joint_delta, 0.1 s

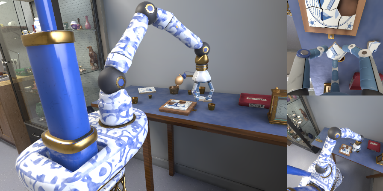R joints 8 36 -31 100 23 51 -24, 467 -247 77, 0 0 -100, 91 -42 0, 44, tips 0 -30 146, 27 15 146, -26 15 146. Torso joints 529. Base. Camera -442 -474 399, 79 52 -31, 53 -85 -8

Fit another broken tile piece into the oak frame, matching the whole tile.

R448476539542466470452485t500502499i496499499m505497498 B500500500
